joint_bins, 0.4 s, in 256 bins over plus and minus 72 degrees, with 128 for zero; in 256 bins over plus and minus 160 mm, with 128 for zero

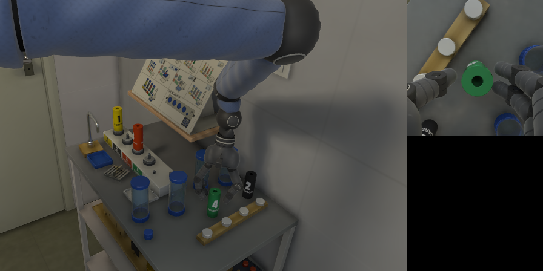R joints 88 46 -126 82 -64 10 31, 719 -476 81, -22 -2 -97, -10 99 0, 52, tips 0 -38 177, 15 36 178, -15 37 178. Torso joints 921. Base. Camera -124 -708 814, 81 28 -51, 37 -92 8

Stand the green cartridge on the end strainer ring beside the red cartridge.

130 139 130 144 139 111 126 86 128 128 128 128 128 128 128 128 128 128 128 128 128
